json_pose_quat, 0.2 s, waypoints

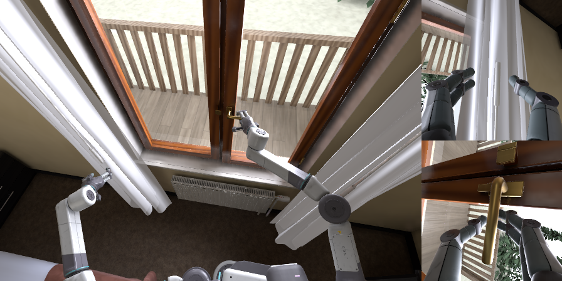R 797 194 1292, 82 38 -42, 38 18 91, 12, tips 0 -16 145, 12 14 147, -12 14 147. L 404 839 1203, 72 32 -62, -41 91 0, 60, tips 0 39 146, 12 -38 147, -12 -38 147. Camera 37 187 2210, 54 12 -83, 18 -98 -3
{"right": {"position": [0.797, 0.194, 1.292], "rotation": [0.288, 0.454, 0.711, 0.453], "gripper": 0.012, "thumb": [0.000, -0.016, 0.145], "index": [0.012, 0.014, 0.147], "middle": [-0.012, 0.014, 0.147]}, "left": {"position": [0.404, 0.839, 1.203], "rotation": [0.427, -0.189, 0.880, 0.091], "gripper": 0.060, "thumb": [0.000, 0.039, 0.146], "index": [0.012, -0.038, 0.147], "middle": [-0.012, -0.038, 0.147]}}

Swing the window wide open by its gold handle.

{"right": {"position": [0.768, 0.189, 1.295], "rotation": [0.290, 0.452, 0.713, 0.451], "gripper": 0.000, "thumb": [0.000, -0.009, 0.145], "index": [0.012, 0.009, 0.147], "middle": [-0.012, 0.006, 0.147]}, "left": {"position": [0.400, 0.840, 1.203], "rotation": [0.426, -0.188, 0.880, 0.093], "thumb": [0.000, 0.040, 0.146]}}
